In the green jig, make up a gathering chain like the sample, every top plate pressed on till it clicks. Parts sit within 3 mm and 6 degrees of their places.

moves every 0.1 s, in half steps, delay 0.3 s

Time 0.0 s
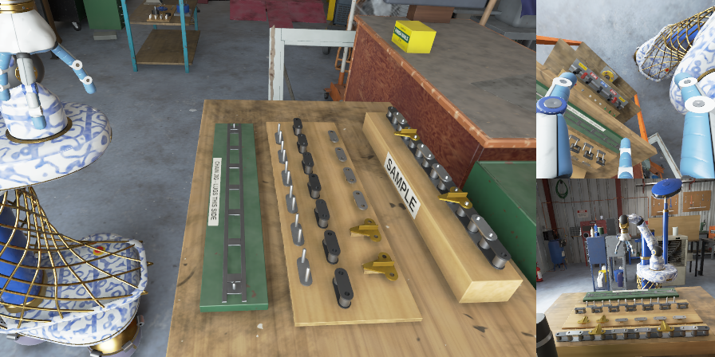C537 R404575397500600500467500594142t500418647i571541647m429541647e328516426

hold
B502497499
B506491495
B512482489
B517473484
B522465480
B526458476
B530452473
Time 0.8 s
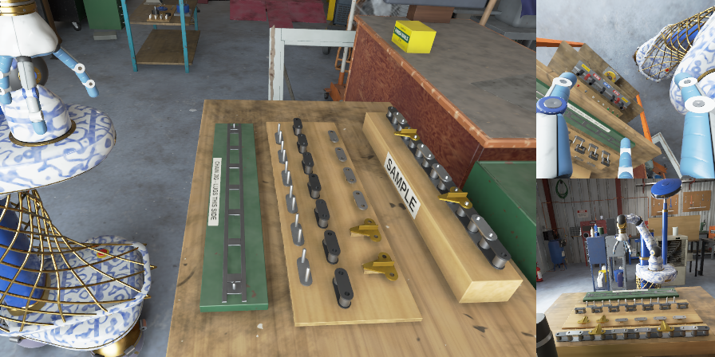C537 R408575391500600500469500595142t500418647i571541647m429541647e332516423

B532448471
B534446469
B535445468
B534445469
B533446470
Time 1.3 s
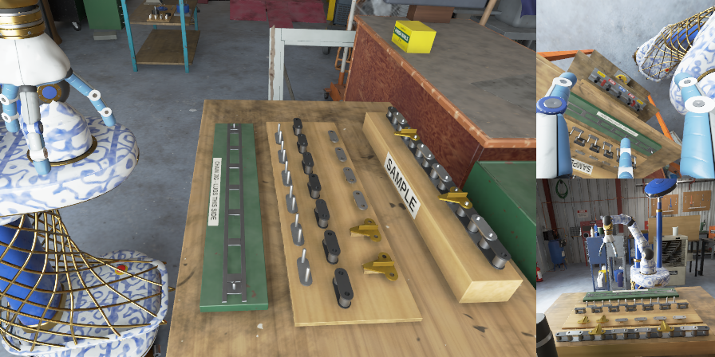C537 R424575365500600500479500598142t500418647i571541647m429541647e350516405

B530451472
B527457475
B524463479
B519471484
B513480489
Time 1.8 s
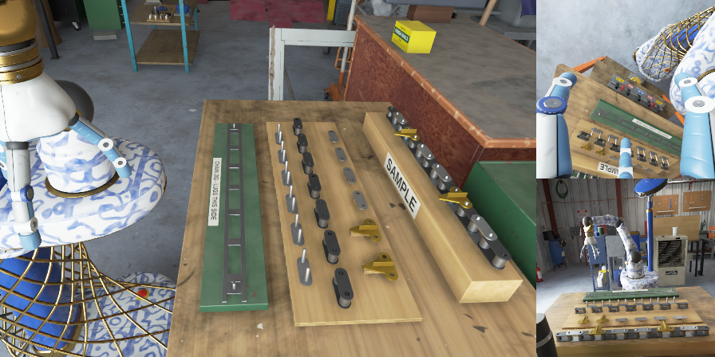C537 R438575334500600500490500600142t500418647i571541647m429541647e370516382

B507489494
hold
hold
hold
hold
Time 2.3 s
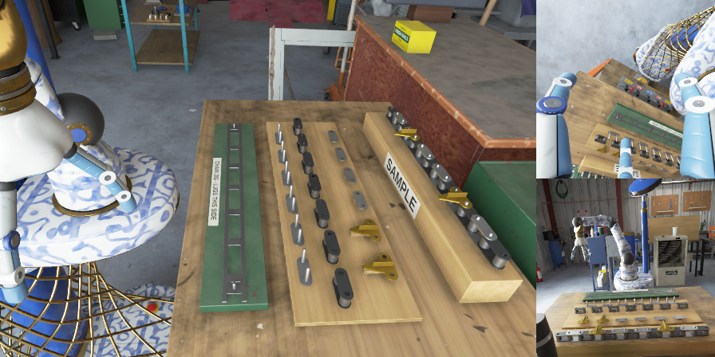C537 R443575321500600500495500600142t500418647i571541647m429541647e379516370

R515500531500508500500t500502500i498499500m502499500
R530500563500518500500t500508500i493496500m507496500
R540500583500524500500t500512500i490494500m510494500
R545502590500528500500t500511500i491495500m509495500
R544506592502528499500t500508500i491495500m509495500
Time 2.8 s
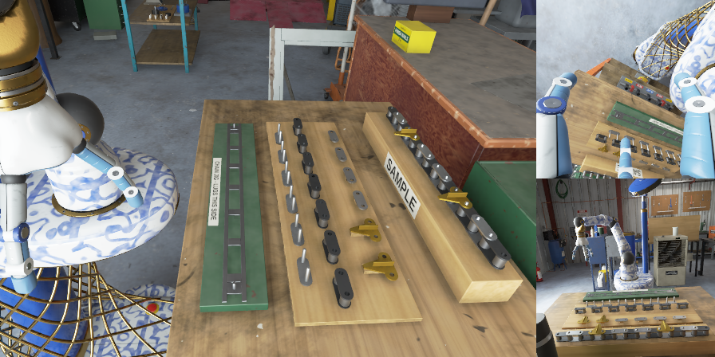C537 R446575325500600500499500600142t500419647i569540647m431540647e379515371

R546508596502528499500t500506500i491495500m509495500
R545510594502528499500t500505500i491495500m509495500
R545512594502528499500t500505500i491495500m509495500
R548514595504528498500t500507500i491495500m509495500
R547514593504528498500t500508500i491494500m509494500
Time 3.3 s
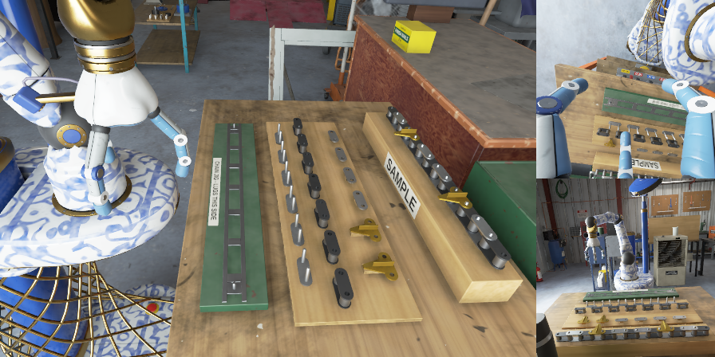C537 R458576350500600499525501597111t500435647i554532647m446532647e383510382

R545518594502528499500t500508500i491494500m509494500
R546520596502528499500t500508500i490494500m510494500
R545522594504528498500t500508500i490494500m510494500
R546524591504528498500t500508500i489494500m511494500
R546526591502528499500t500509500i489494500m511494500
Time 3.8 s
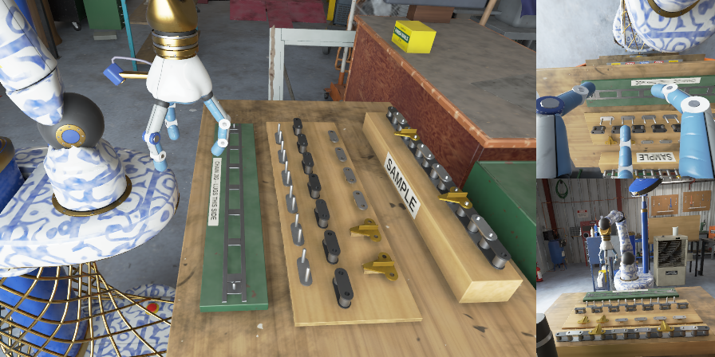C537 R470580373500600499548501588087t500444647i543524647m457524647e391507388

R544526592501528497500t500512499i489494499m511494499
R544528592501528497500t500512499i489494499m512494499
R544532592502528499500t500513500i490494500m510494500
R545534590504528498500t500512500i496498500m504498500
R545534590503528497500t500511500i496498500m504498500
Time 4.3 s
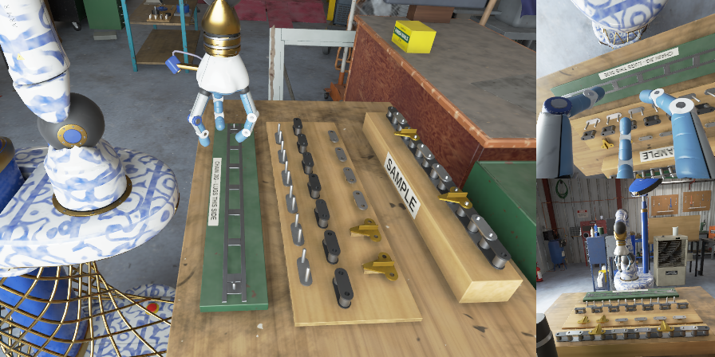C537 R484588401499600499572501570050t500460647i526515647m474515647e404504395

R543536588501528497500t500504500i498499499m502499499
R543540590502528499500t500507497i486492494m514492494
R543540590502528499500t500502500i499499500m501499500
R543542588501528497500t500504500
R542544587503526497500t500501502
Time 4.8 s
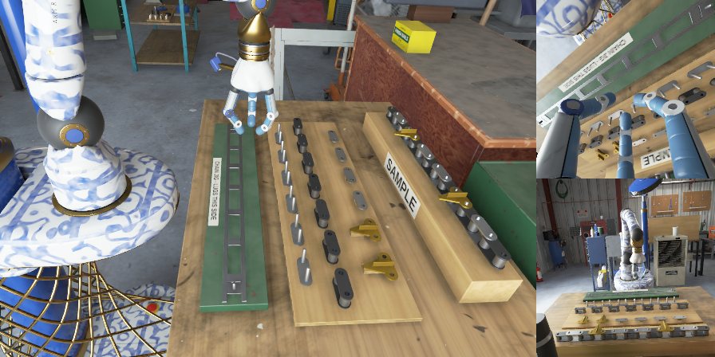C537 R496598425499600499588501548028t500475646i518510646m482510646e422504405

R542546587503528497500t500504499i495497498m504498498
R541546585501528497500t500513494i482490490m518490490e552534563
R541546585501526497500t500501501i501501501m499501501e548540565
R536540572501524497500t500497502i507504503m493504503e539538553
R526530554502518499500
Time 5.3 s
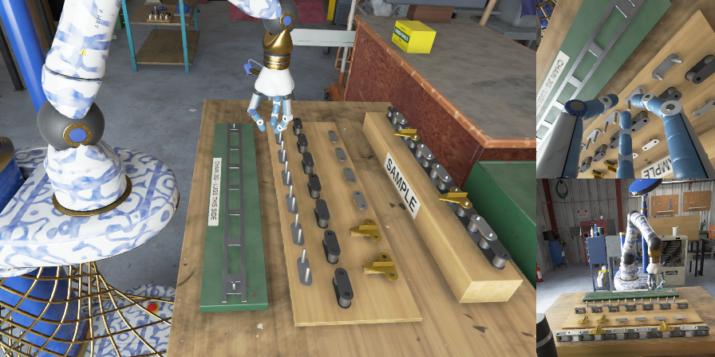C537 R508610449499600499597501523018t500481646i514508645m486508645e440510419

R514516529504510498500
hold
R502500499501500497500
hold
R500502500t500503500i498499500m502499500
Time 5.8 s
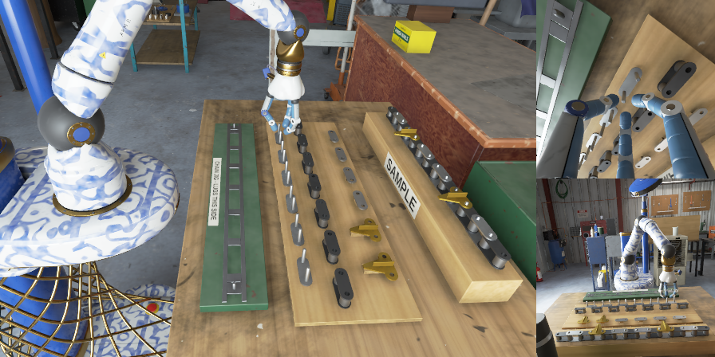C537 R515618463499600500600501507023t500480647i517510646m483510646e450519432

R496520500t500505500i496498500m504498500
R493538499499500498500t500505500
R496532500t500505500i496498500m504498500
R500514500t500505500i496498500m504498500
R500504500t500505500i496498500m504498500
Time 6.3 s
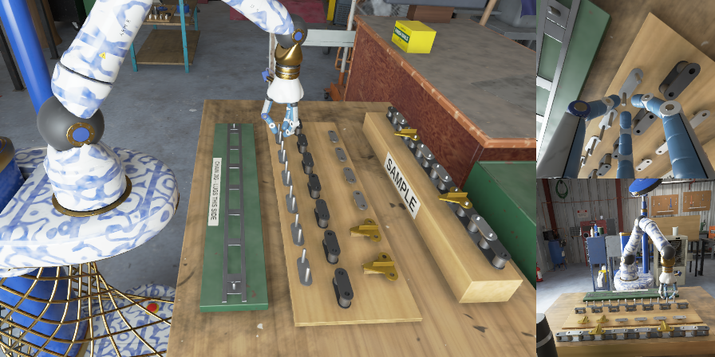C537 R515622463500600500600500507018t500484647i515509646m485509646e450520432

Rt500505500i496497500m504497500
Rt500505500i496497500m504497500
Rt500505500i496497500m504497500
Rt500502498i497498498m503498498
Rt500505496i493496495m507496495
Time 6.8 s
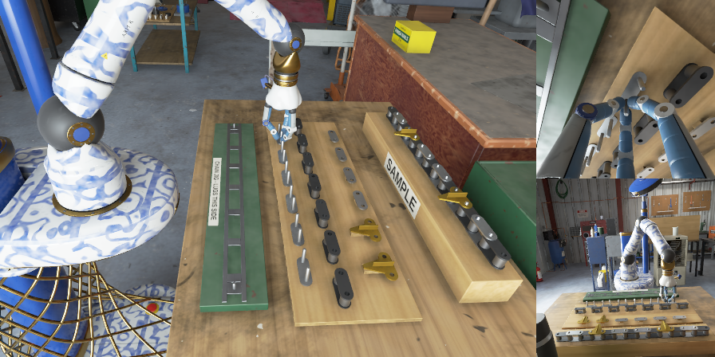C537 R514625463501600500600499507006t500490647i510506647m490506647e451521433

Rt500506496i492495495m508495495
R500492500i493496496m507496496
R495484498
R475478493502500499500
R451476486504500500500
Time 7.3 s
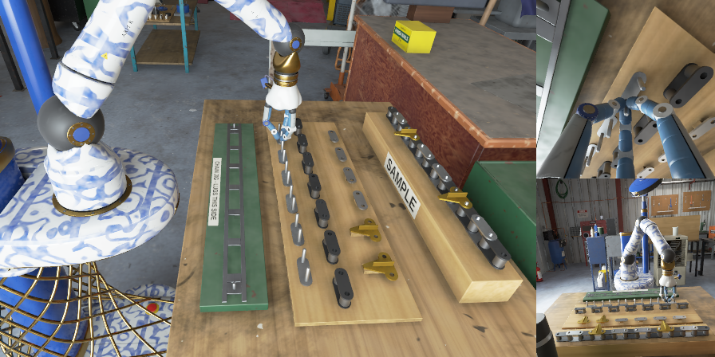C537 R514625463501600500600499507003t500492646i509505646m491505646e451521433

R432478480504500500500
R421482476504500500500
R417490476505500502500
R417500478505500502500
R430506481
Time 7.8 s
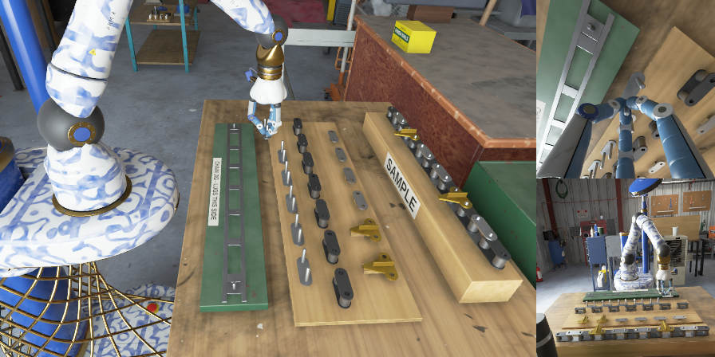C537 R502619460501600503600498507003t500492646i509505646m491505646e442514428

R446508485503500501500
R473506492
R492500497
hold
R500500500501500502500
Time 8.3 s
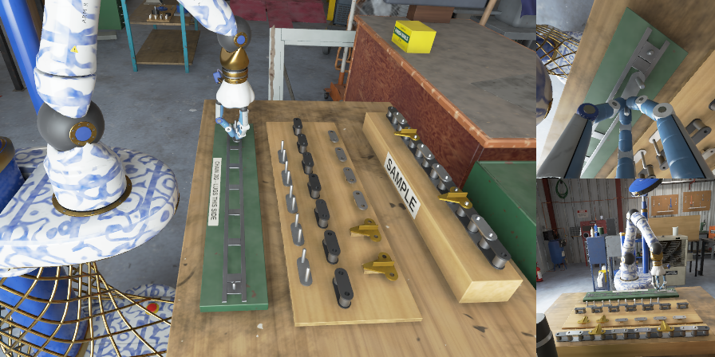C537 R484620455501600507600498507003t500492646i509505646m491505646e429507417

hold
hold
hold
hold
hold
R501498497
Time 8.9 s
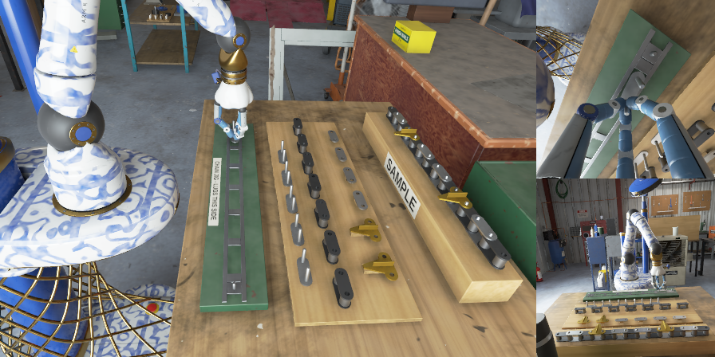C537 R483620455500600507600499507003t500492646i509505646m491505646e429507417

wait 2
Ri492497495
hold
R498502501500504500500
R496506500500514500500
R496508500500514500500
R500506500
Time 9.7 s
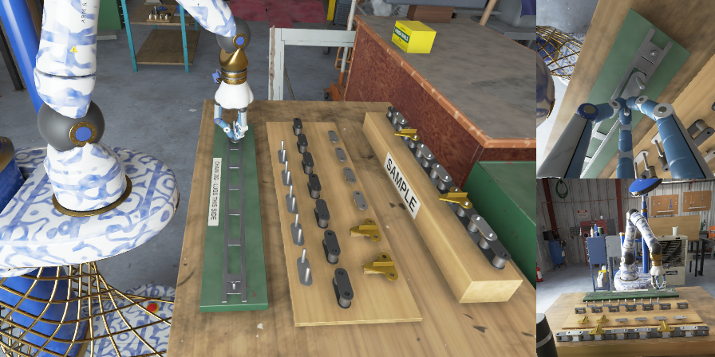C537 R484620454500600507600499507003t500492646i509505646m491505646e429507417

R500506500500502500500
R500508500
R500506500
hold
hold
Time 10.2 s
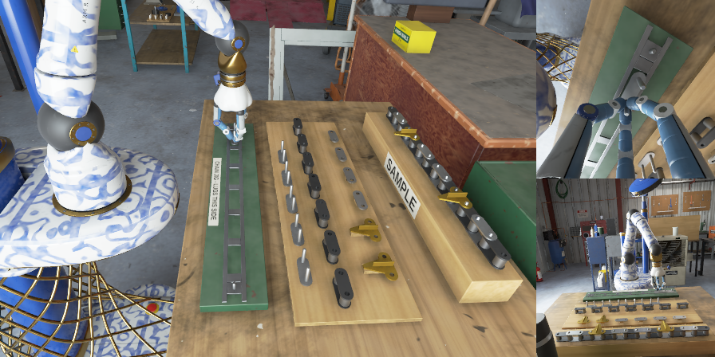C537 R483622454501600507600499499003t500492646i509505646m491505646e429507418

R499502498500496500500
R497502499500494500500
R496502500
R496502500i493496496
hold
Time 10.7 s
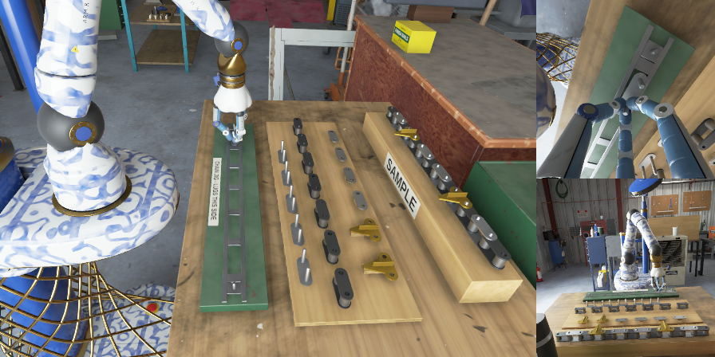C537 R483623454501600507600499500002t500492646i509505646m491505646e430507418

hold
R500500500
R502500499
hold
R502500499
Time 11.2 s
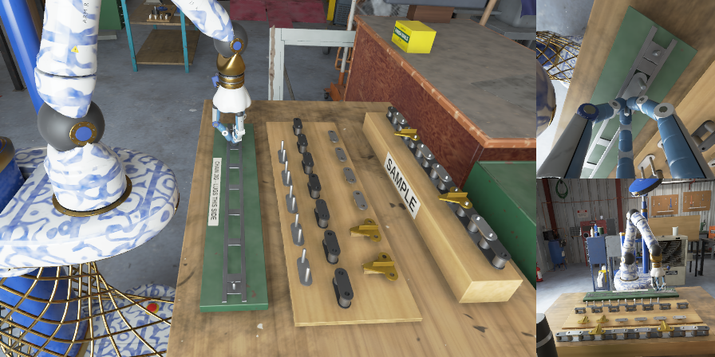C537 R482623454501600507600499501003t500492646i509505646m491505646e429507418

hold
hold
Rt500504498i494497497m505497497
Rt500501499i498499499m502499499
Rt500499500i501500500m499500500
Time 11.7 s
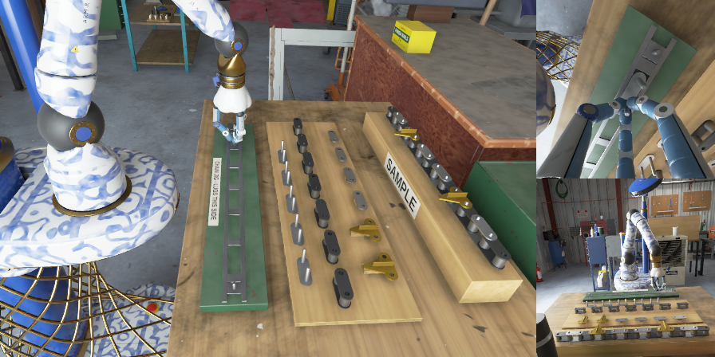C537 R483623454501600507600499502004t500492646i509505646m491505646e430507418

Rt500499500i501501500m499501500
Rt500498500i502501500m498501500
Rt500498500i502501500m498501500
Rt500493500i505503500m495503500
Rt500491500i506504500m494503500
Rt500492500i505503500m495503500
hold
R500494500
R500470500
R504448498
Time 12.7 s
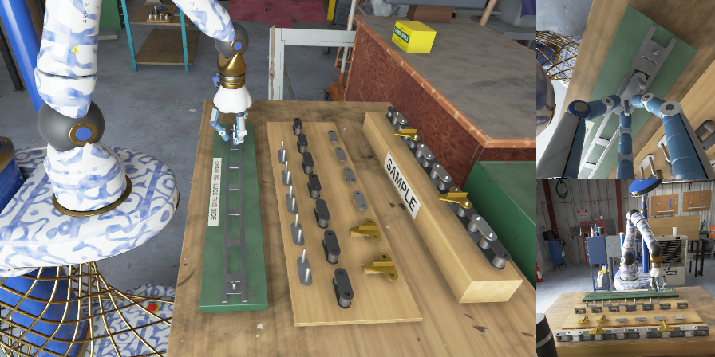C537 R483623454501600507600499502020t500482646i516509646m485509646e430507418

R530458488498498501500
R557482477496496502500
R578498468496496500500
R587502464495496498500
R593506462493496499500
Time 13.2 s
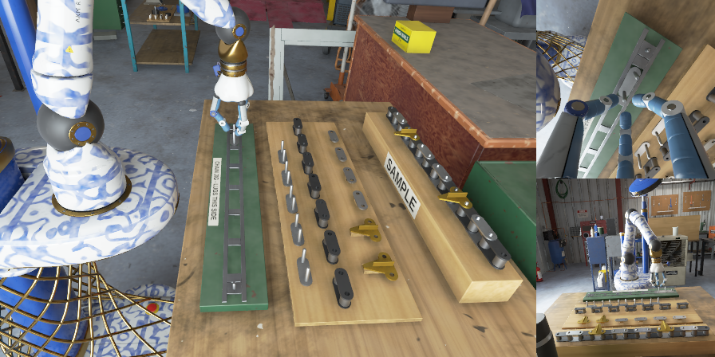C537 R485615453501600507600499502023t500480646i517510646m483510646e427506415

R588512462494496500500
R571514469496498500500
R556512477497498497500
R530506488
hold
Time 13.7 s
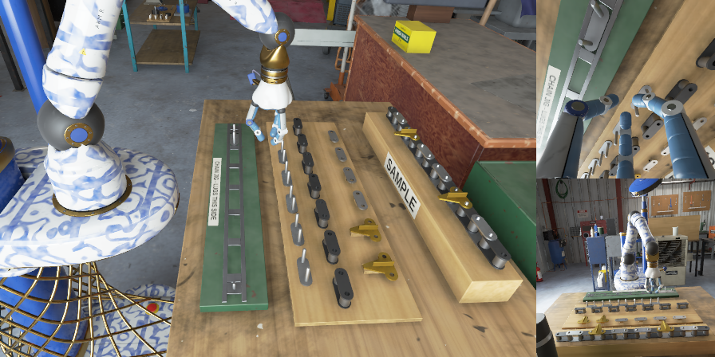C537 R508616443500600502600500506023t500480646i517510646m483510646e442512421

hold
hold
R500526500t500503500i498499500m502499500
R500548500t500505500i496498500m504498500
R501538502
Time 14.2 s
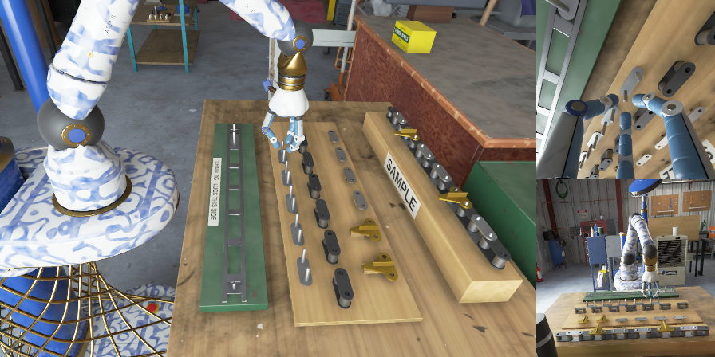C537 R516617440501600500600499507023t500480646i517510646m483510646e447514422

R500516500t500505500i496498500m504498500
Rt500505500i496498500m504497500
Rt500505500i496498500m504497500
Rt500505500i496497500m504497500
Rt500505500i496497500m504498500
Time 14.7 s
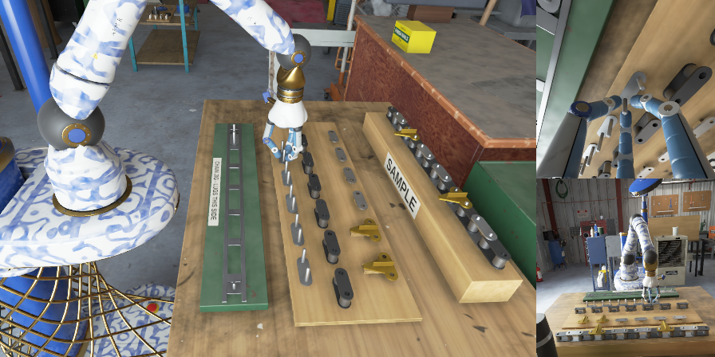C537 R516625440501600500600499507014t500485646i513508646m487508646e450516423

R500500500t500505500i496497500m505498500
Rt500502498i497498498m503498498
R500500500t500505496i493496495m507496495
R500494500t500506496i492496494m508495494
R496484500t500506497i493496496
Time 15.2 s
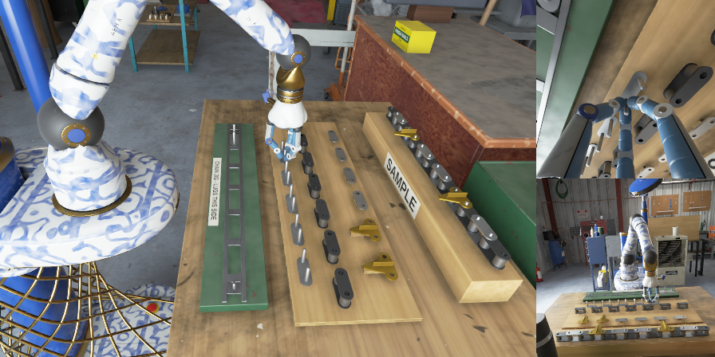C537 R516625440501600500600499507004t500491647i510506647m491505647e450516423

R474478495m507496496
R450476488503500501500
R430478483505500502500
R421482482505500502500
R415490483505500502500
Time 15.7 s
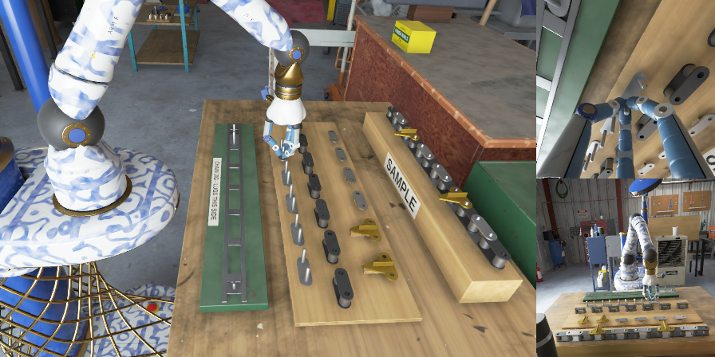C537 R514622439501600500600499507003t500492646i509505646m492505646e447515422

R417498482505502502500
R431506485505502502500
R448508489
R472506494
R490502497501500502500
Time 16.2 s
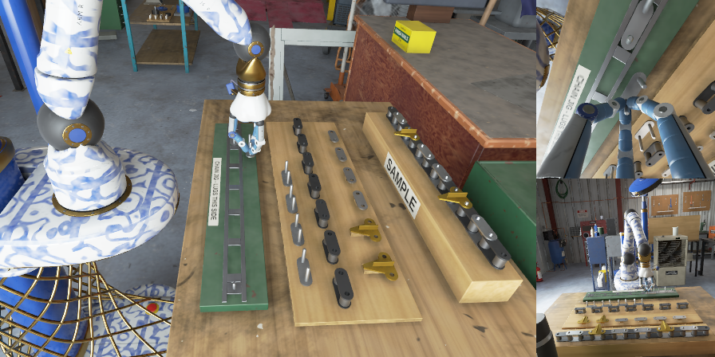C537 R492619435501600506600499507003t500492646i509505646m492505646e430506412

hold
R500498500
hold
R499504498503500501500
R498508496
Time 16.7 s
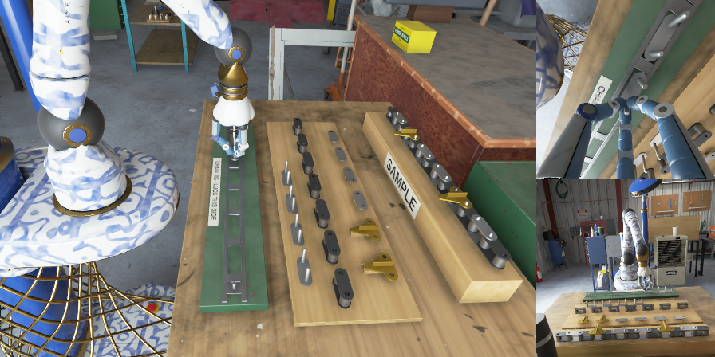C537 R485620434500600507600499506003t500492646i509505646m492505646e426505409

R499508498503500501500
R500508500
R500508500
R499506498
hold
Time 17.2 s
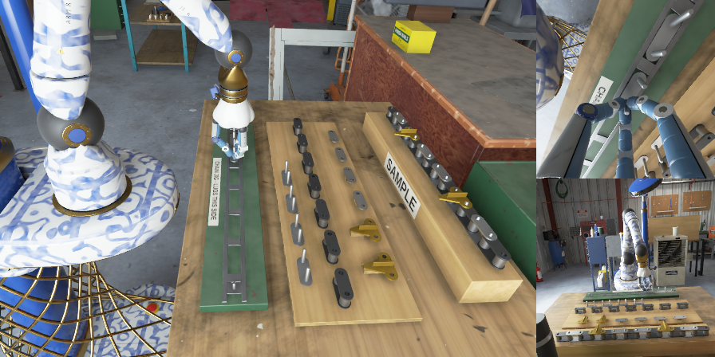C537 R485621434499600509600500506003t500492646i509505646m492505646e427505409

R500500500
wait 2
Rt500503499i496498498m503498499
Rt500501500i499500500m501500500
Rt500499500i501501500m499500500
Rt500498500i502501500m499501500
Rt500498499m498501499
Rt500497500i503501500m498502500
Rt500491500i507504500m493504500
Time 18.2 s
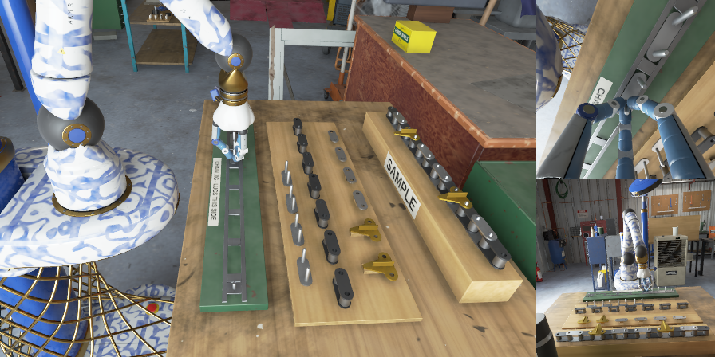C537 R485623434499600509600500506005t500490647i510506647m491505647e428506410

Ri506503500
hold
hold
R500484500
R500456500
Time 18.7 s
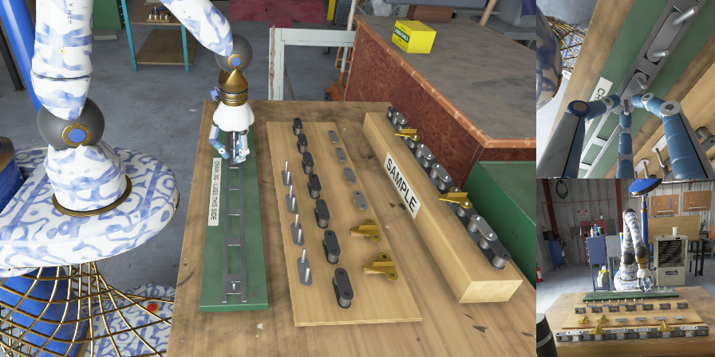C537 R485623434499600509600500506020t500482646i516509646m485509646e428506410

R514452492
R543472478497500499500
R569492468493500499500
R582500462491500499500
R587504458493500499500e562520531
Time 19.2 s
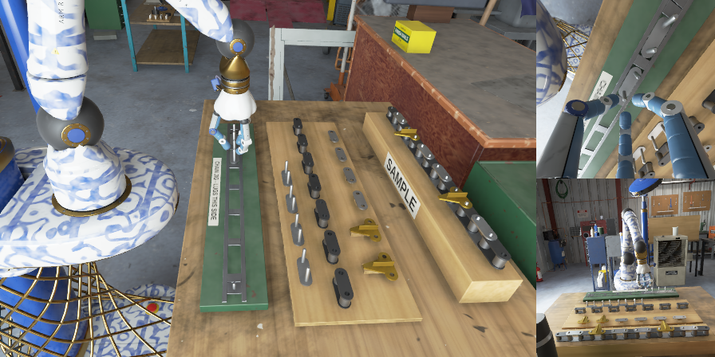C537 R487615432500600509600500506023t500481646i517510647m483510646e424505408

R590510457493500499500
R579512461493498499500
R564512467495500498500
R543508478497500497500
R519504492
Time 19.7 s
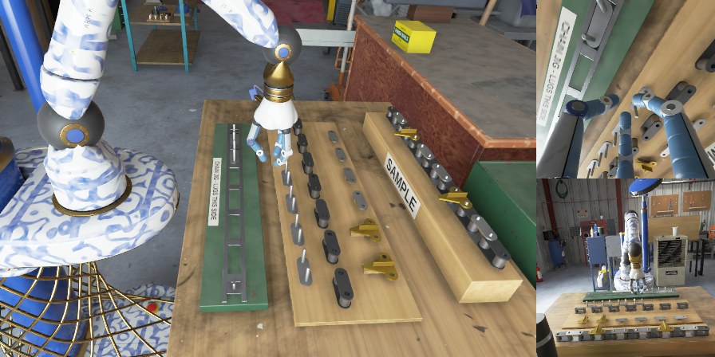C537 R510616421499600502600501507023t500481646i517510647m483510646e440509414

hold
hold
R500526500499500498500t500502500i498499500m502499500
R502548499t500505500i496498500m504498500
R502538499i496498500
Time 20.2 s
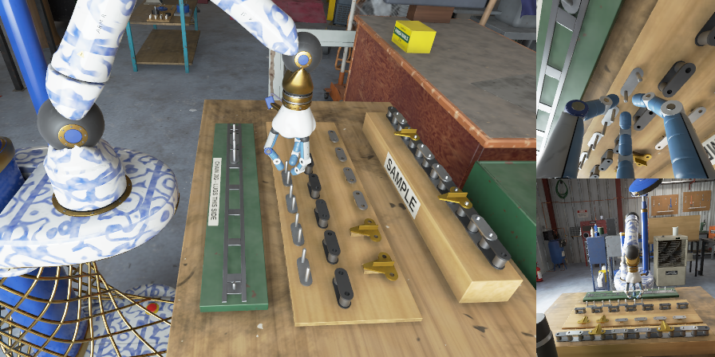C537 R517617417500600500600500507023t500481646i517510647m483510646e447513416

R500516500t500505500i495498500m504498500
R498504501t500505500i495498500m504498500
Rt500505500i496497500m504498500
Rt500505500i495497500m504497500
Rt500505500i495497500m504497500
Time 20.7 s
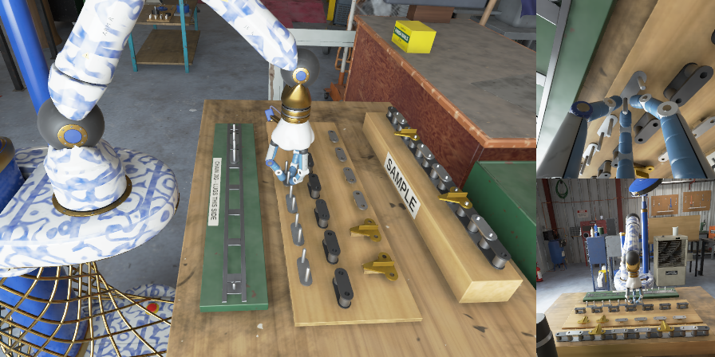C537 R517625417501600500600499507013t500486646i513507647m487507647e451515417

Rt500501500i499500500m505497500
Rt500502499i496498498m503498498
Rt500506497i492495495m507496495
R500494500t500505497i493496496m505497496
R496484500
R474478495502500499500
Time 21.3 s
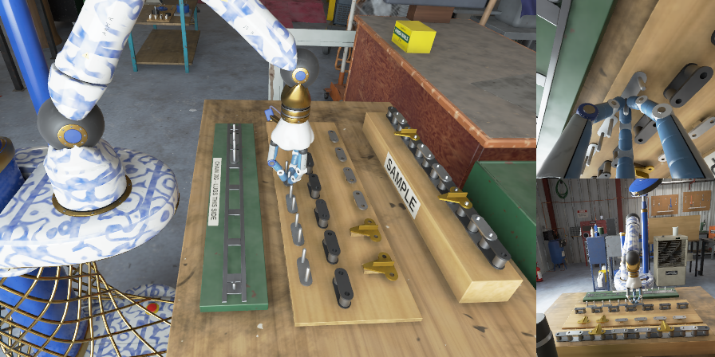C537 R517625417501600500600499507004t500490647i509506648m491505648e451515417

R449476493504500500500
R429478490505500502500
R419482488505500502500
R415490487505500502500t500505498i493495496m506497497
R417498488505500502500t500505497i492495495m507497496
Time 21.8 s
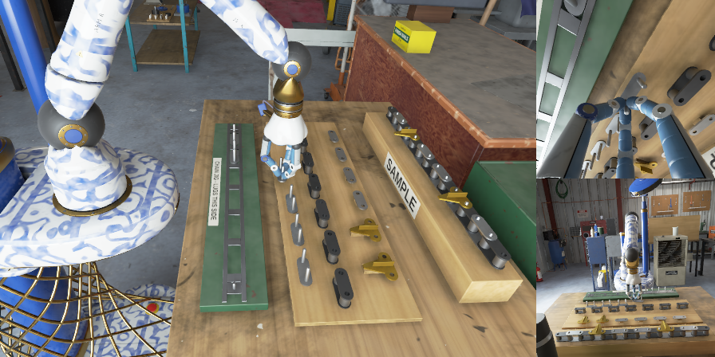C537 R512621416501600501600499507003t500491646i509505647m491505646e444511414

R431506489505500502500t500506497
R445510492
R471506497
R491500499501500502500
hold
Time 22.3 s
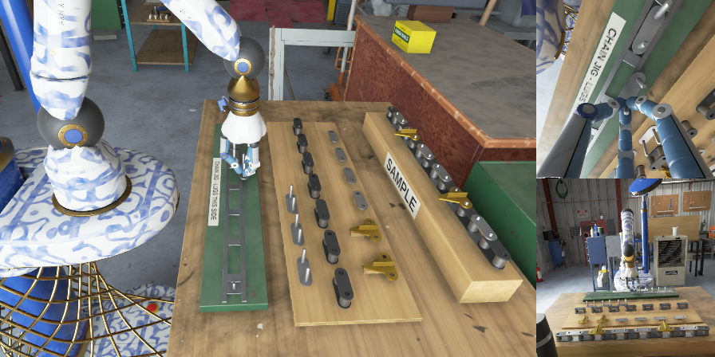C537 R492619414501600506600499507003t500491646i508505647m492505646e427505406

hold
R499504498503502501500
R499508498506504500500
R499510498
R500508500
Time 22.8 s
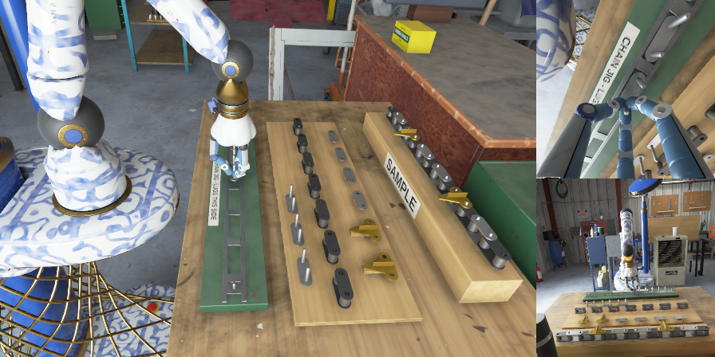C537 R486620413500600508600499507003t500491646i508505647m492505646e424505405

R501506502
R500506500
hold
hold
Rt500504498i494496497m505497498
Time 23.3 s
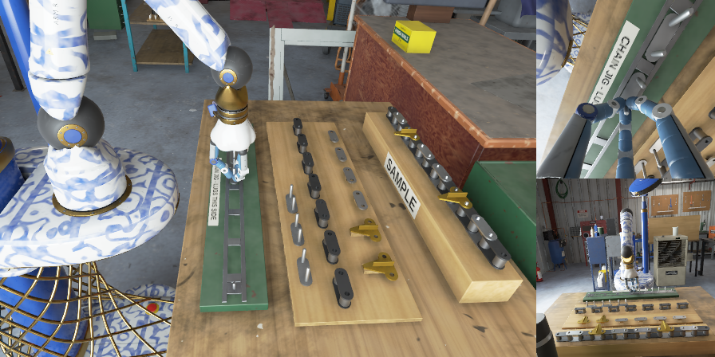C537 R486622413501599510600499505003t500491646i508505647m492505646e426505405

Rt500501499i498499499m502499499
Rt500499500i501500500m499500500
Rt500499500i501501500m499501500
Rt500498500i502501500m498501500
Rt500498500m498501500
Rt500494500i505503500m495503500
Rt500492500i507504500m494504500
hold
Rt500496500
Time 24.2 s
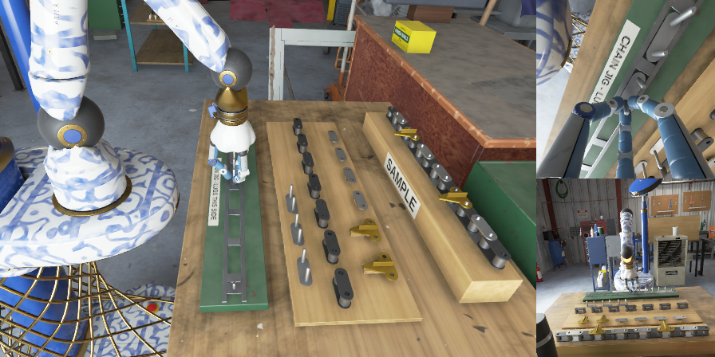C537 R486623413501599510600499505008t500488646i511506647m489506646e426505405

Rm498501500
hold
R500496500
R500470500
R506448498
R528458484497500499500
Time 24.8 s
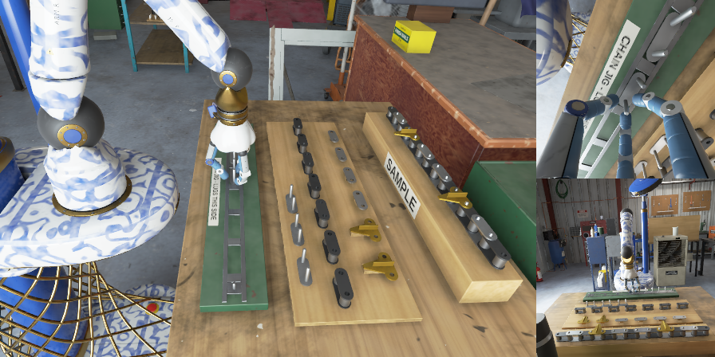C537 R486623413501599510600499505023t500480646i517510647m483510646e426505405

R556484468496500500500
R578498459494500500500
R586502452492500501500
R589508448491498499500
R588512451491498499500
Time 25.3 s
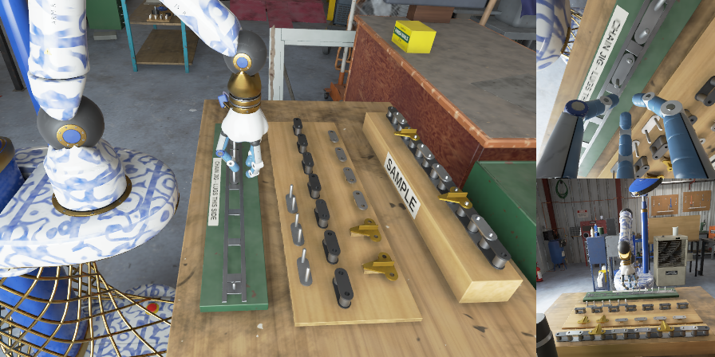C537 R495614408501600508600499505024t500480646i518510647m483510646e426505404

R574514459493500499500
R556512468495500498500
R532506483497500497500
hold
hold
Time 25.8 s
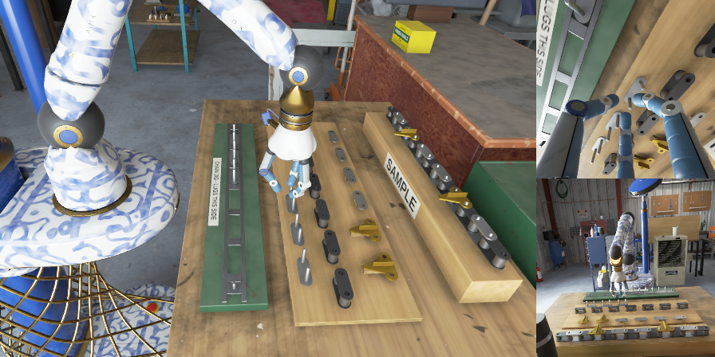C537 R515617396499600502600501506024t500480646i518510647m483510646e447512409

hold
R500526500t500502500i496498499m502499500
R500548500t500505500i494497499m504498500
R500538500
R500516500t500505500i496498500m504498500
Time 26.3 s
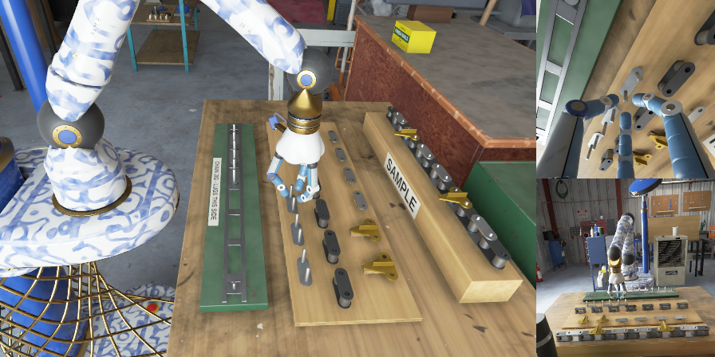C537 R519618394501600500600499506024t500480646i517510647m483510646e450513409

R500504500499500498500t500505500i496498500m504498500
Rt500505500i496498500m504498500
Rt500505500i496497500m504497500
Rt500505500i496497500m504497500
Rt500500499i500499500m504497500
